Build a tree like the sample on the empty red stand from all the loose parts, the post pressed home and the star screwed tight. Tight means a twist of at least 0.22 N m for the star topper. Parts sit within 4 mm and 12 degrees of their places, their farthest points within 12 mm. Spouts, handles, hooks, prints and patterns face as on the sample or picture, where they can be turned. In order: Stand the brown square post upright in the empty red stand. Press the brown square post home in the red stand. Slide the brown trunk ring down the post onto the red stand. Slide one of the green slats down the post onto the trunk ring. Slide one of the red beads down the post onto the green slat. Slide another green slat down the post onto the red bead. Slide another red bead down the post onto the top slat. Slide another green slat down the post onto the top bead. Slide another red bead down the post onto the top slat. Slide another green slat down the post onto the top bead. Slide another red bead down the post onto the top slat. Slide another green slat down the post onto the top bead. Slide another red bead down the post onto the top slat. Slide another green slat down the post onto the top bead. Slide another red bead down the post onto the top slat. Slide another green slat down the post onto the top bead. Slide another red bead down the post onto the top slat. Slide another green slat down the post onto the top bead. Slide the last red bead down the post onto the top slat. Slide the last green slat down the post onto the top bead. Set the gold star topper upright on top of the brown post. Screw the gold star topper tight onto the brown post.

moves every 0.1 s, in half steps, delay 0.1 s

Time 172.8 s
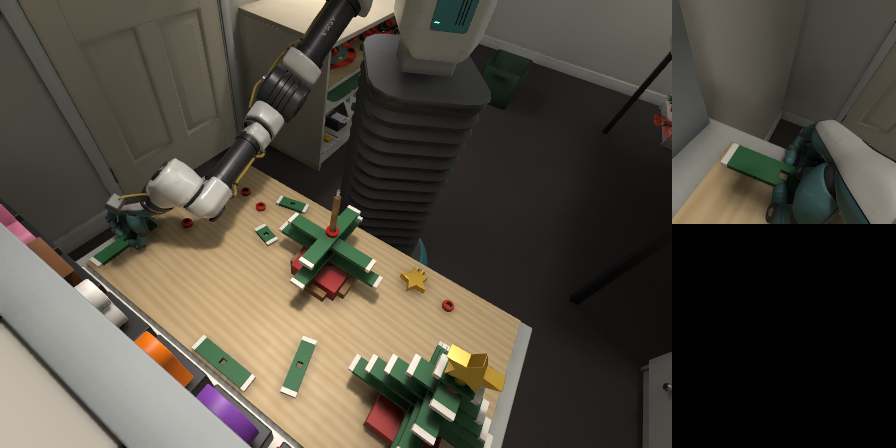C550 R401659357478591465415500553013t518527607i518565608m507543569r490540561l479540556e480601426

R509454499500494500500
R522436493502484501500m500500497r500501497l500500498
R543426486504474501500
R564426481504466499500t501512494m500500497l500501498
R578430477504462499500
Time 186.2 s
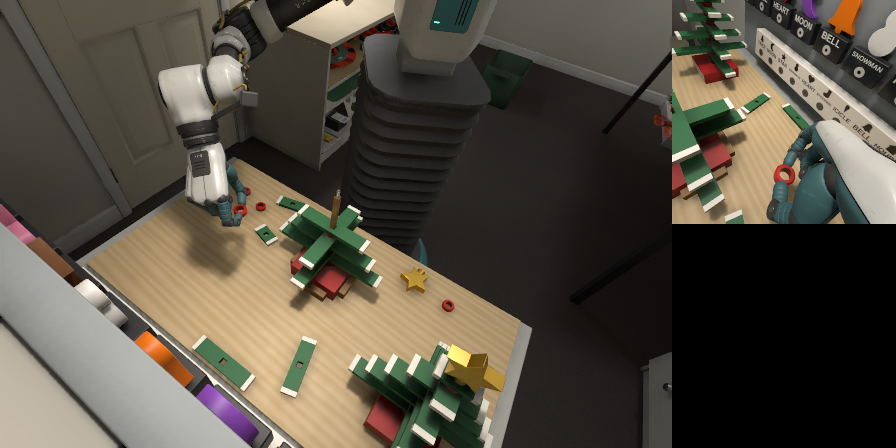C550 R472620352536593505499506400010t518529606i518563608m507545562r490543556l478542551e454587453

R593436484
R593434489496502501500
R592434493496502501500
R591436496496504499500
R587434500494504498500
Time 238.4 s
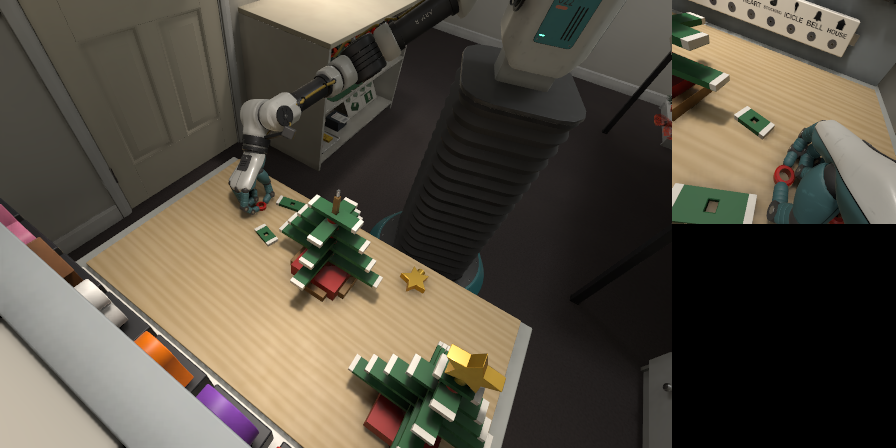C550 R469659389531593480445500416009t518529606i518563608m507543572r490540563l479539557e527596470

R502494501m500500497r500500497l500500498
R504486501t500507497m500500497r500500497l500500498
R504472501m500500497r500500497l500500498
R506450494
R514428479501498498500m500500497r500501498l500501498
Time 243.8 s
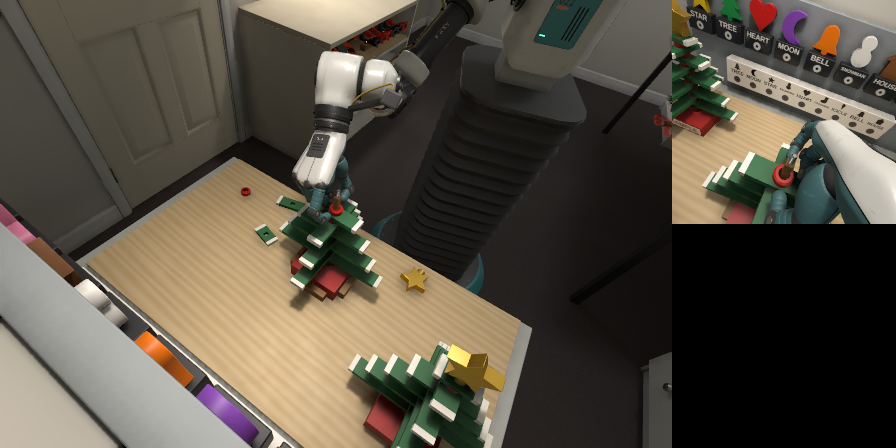C550 R510611348531593480445500417025t516519606i517575608m507544567r490540560l478541554e544602441

Rm500500506r500500503l501499505
Rr500500502
R495488507r500500502l500500502
R481478517m500500501r500500502l500500502
R464470530499498502500r500500502
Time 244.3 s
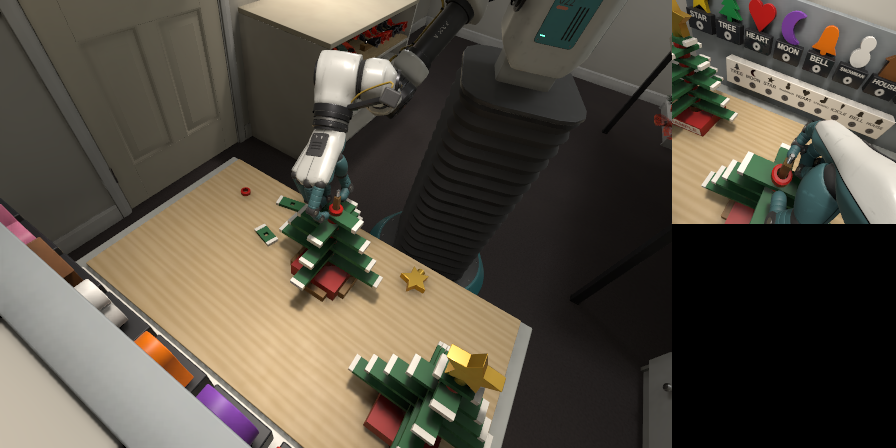C550 R509610349531593480445500417025t516519607i516574608m507544573r490540564l478539559e542601442

R453474543499496502500r500500502
R446496555499492502500
R446528568501488503500
R451556572501488503500
R459570568501488503500
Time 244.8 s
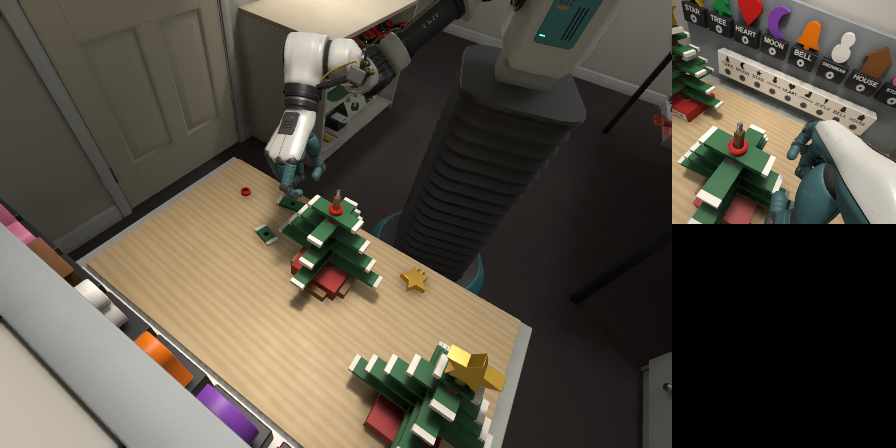C550 R495613363531593482451499413025t516519607i516574608m507544574r490540566l478539560e529596459

R466578566503488503500
R470578566504488501500
R474578572504488501500
R477574577502488501500
R482570581500488500500
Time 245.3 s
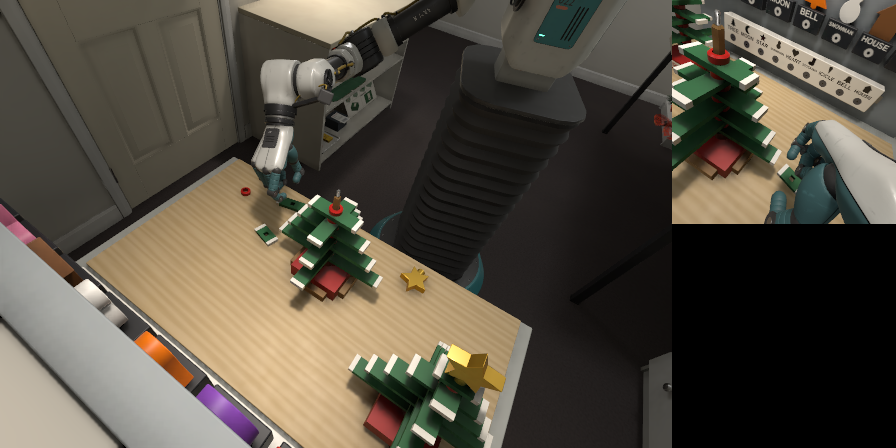C550 R487634380531594488461501408025t516519607i516574608m507544574r490540566l478539560e524593477

R485566582499490497500
R491558571499492497500
R498546552498494499500
R504528529498496499500
R505512510498498499500
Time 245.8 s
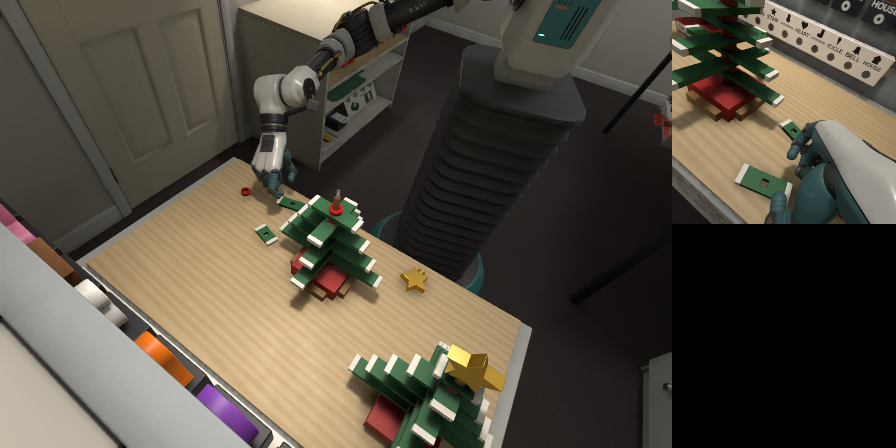C550 R484648396533594488467500406025t516519607i516574608m507544574r490540566l478539560e522588489

hold
hold
R504496501
hold
hold
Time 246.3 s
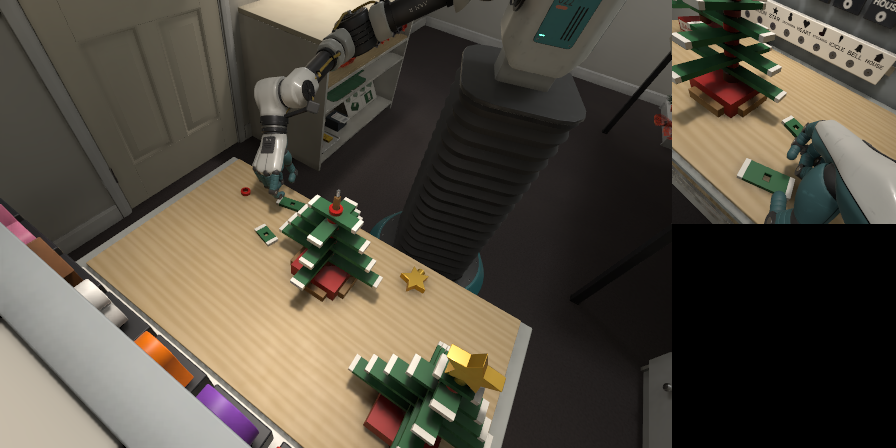C550 R485648396534593488467500406025t516519607i516574608m507544574r490540566l478539560e522588489

R511510493
R517526487
R521538484
R517542487
R512536491
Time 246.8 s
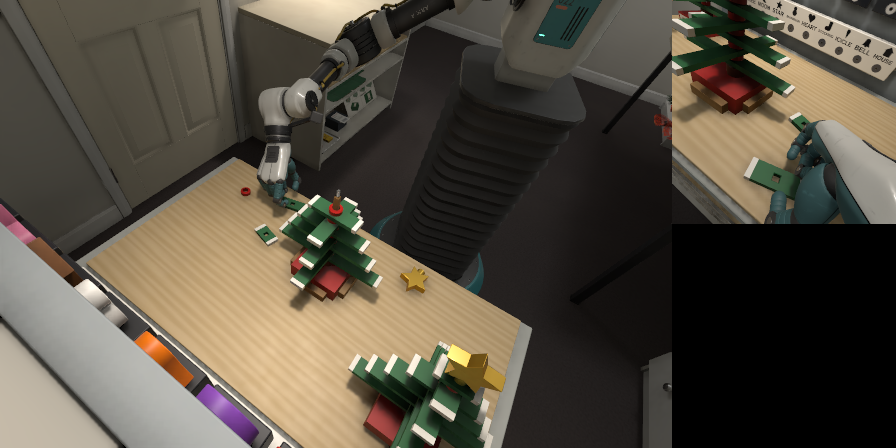C550 R488656393534593488467500406025t516519607i516574608m507544574r490540566l478539560e526595485

R507526498
R502512501
hold
R502496501
hold
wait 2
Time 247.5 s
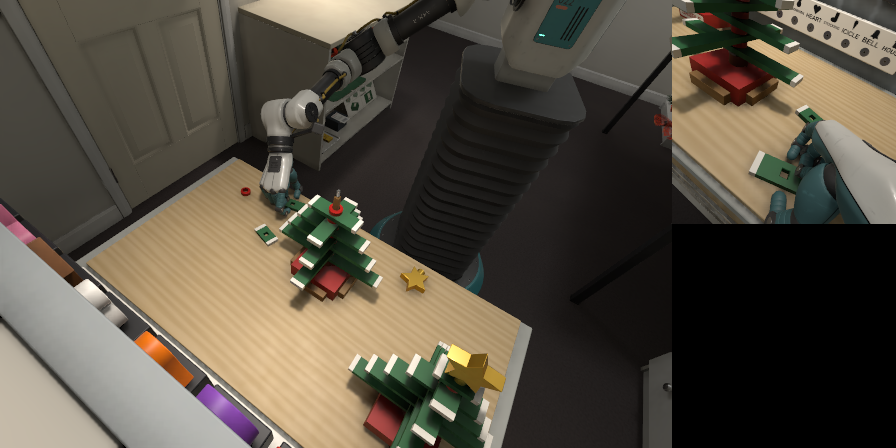C550 R488660393534593488467500406025t516519607i516574608m507544574r490540566l478539560e528597483

Rt501504500i501495500
hold
Ri501495500
Rt500503500i500495500
Ri500495500
Rt500503500i500495500
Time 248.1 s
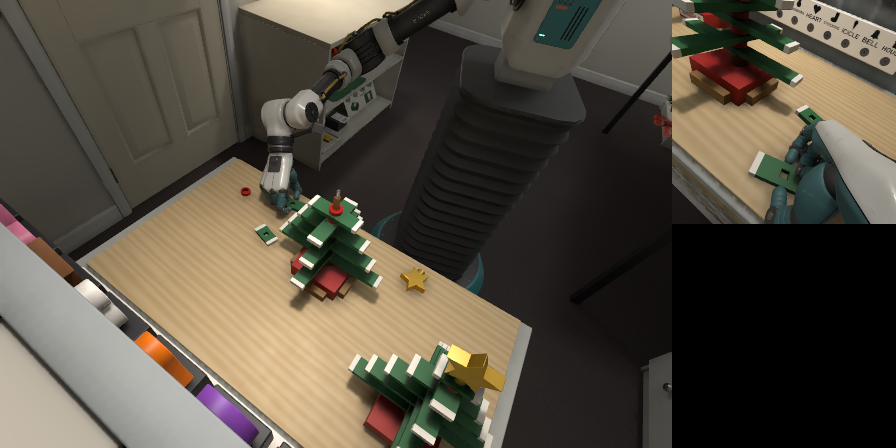C550 R488660393534593488467500406015t517525607i517566608m507544574r490540566l478539560e528597483

Ri500497500
R502496501t500503498i501496498r500500499l500500499
Rt501507497i502492496m500500497r500500497l501500497
Rt501510496i502489494
Rm500500497r500500497l501500497
Rt501512495i502487494m500500497r500500497
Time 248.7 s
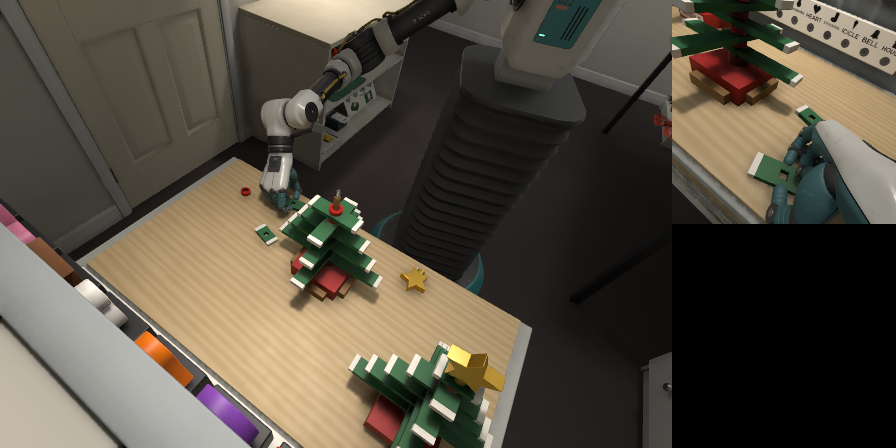C550 R488660393534593488467500406013t517526607i518565608m507544571r490540563l479539557e528597483

R502492501m500500497r500500497l500500498
R503478499m500500497r500500497l500500498
R503462497502500501500
R509436482508504501500m500500497r500501497l500501498
R513416464516510502500
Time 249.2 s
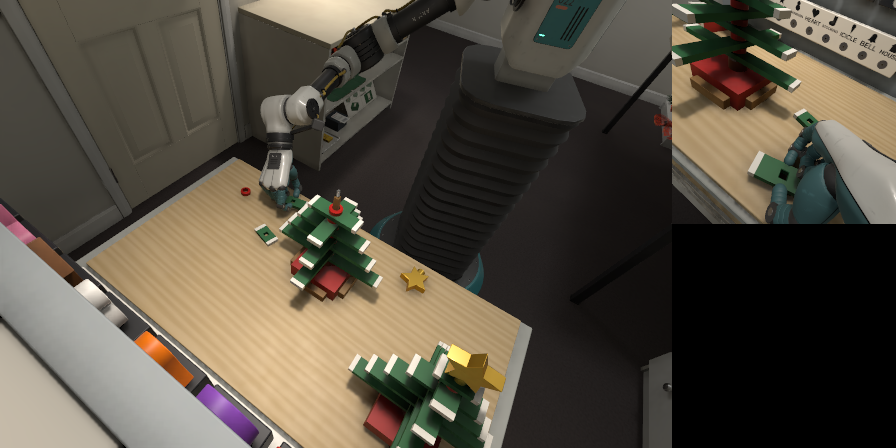C550 R488655393533594489467501406013t518527607i517565608m507544567r490540559l479539554e526595485

R519402447522516504500t500512495m500500497l500501498
R525400443523522506500
R529398442521528506500m500501498r499501499l500501499
R530402447519530505500
R531410454517534506500
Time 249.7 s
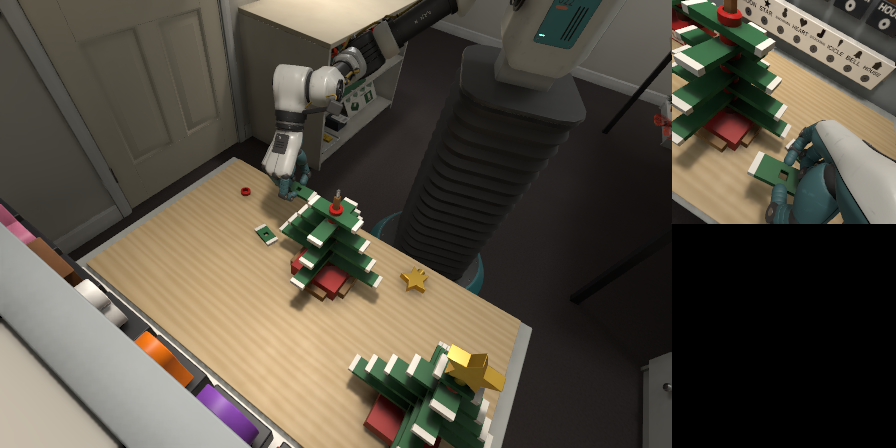C550 R493631380529596500450516415013t518527607i517565608m507545563r490541557l478541552e529598468

R531418462513538505500r500502499l500501499
R529430472507538505500
R528438482505538504500
R526446488501538504500
R522452491497540503500
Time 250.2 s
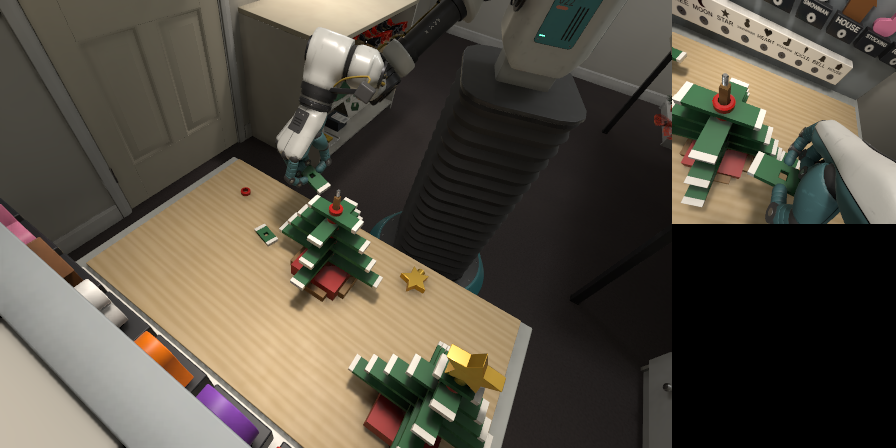C550 R500613372525597499425519437013t518527607i517565608m507545563r490543556l478542551e538602450

R517458489495540502500
R511462487493538502500
R507466486491538501500
R504470484491538501500
R502472482490538503500
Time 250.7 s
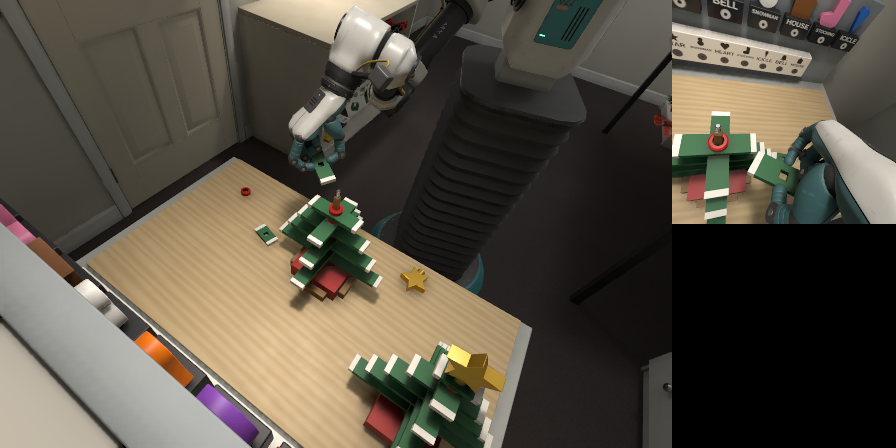C550 R503604368521597485407515466013t518527607i517565608m507545563r490543556l478542551e545603440

R502474477490538503500
R502474475490538503500
R504474472492538505500
R505476470494540506500
R507476469494540506500
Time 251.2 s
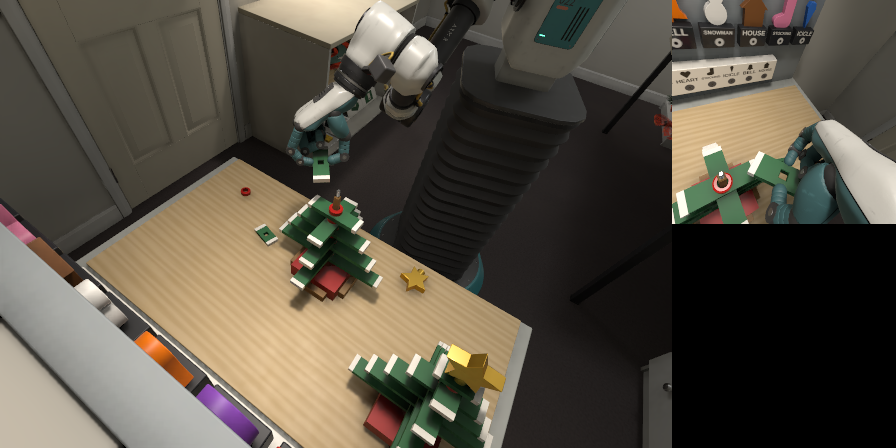C550 R502598361511595472401511498013t518527607i517565608m507545563r490543556l478542551e554600428

R510476467494538506500
R512478466495538507500
R519482464497540509500
R527488465498538510500
R535496468499538508500
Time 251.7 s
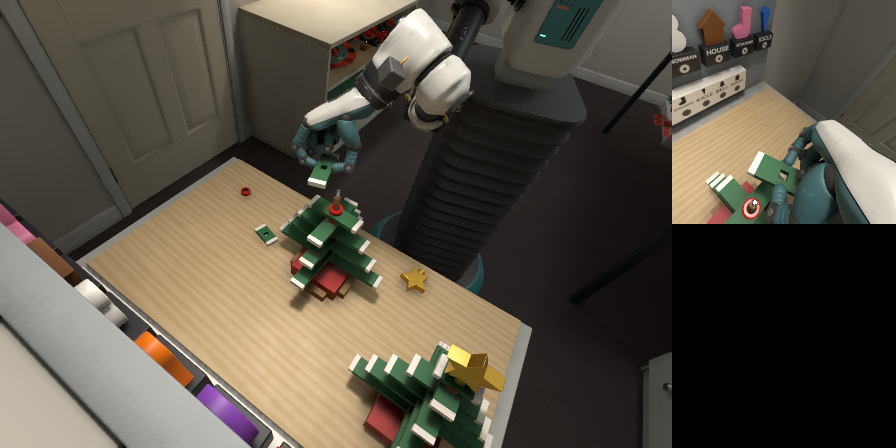C550 R504593352494594467405506532013t518527607i517565608m507545563r490543556l478542551e566594415

R538502471499536508500
R535506479500530506500
R528506487500520506500
R517502495501510504500
R509498499
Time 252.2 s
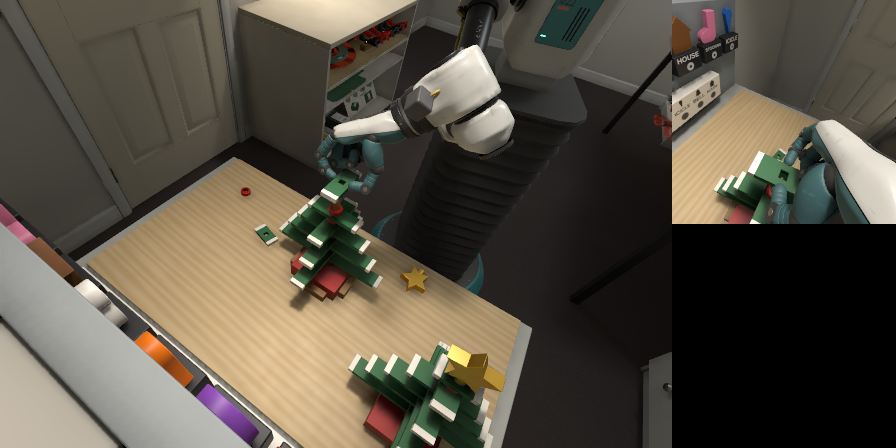C550 R511595346481593470416500554013t518527607i517565608m507545563r490543556l478542551e574590410

hold
Rt499512494
hold
R501502504499500497500
R494510511498498495500
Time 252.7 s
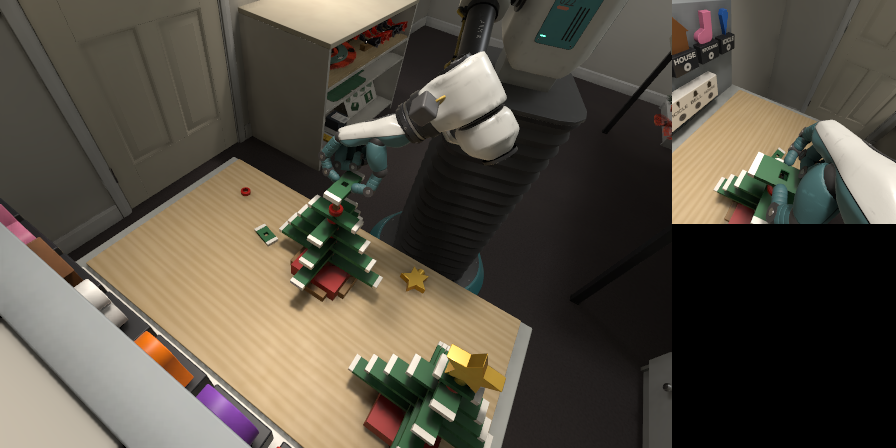C550 R512595346480593470416500555013t517527607i517565608m507545563r490543556l478542551e574590410

R491516514498496495500
R495520509
R501520503
R504524501
R504526501
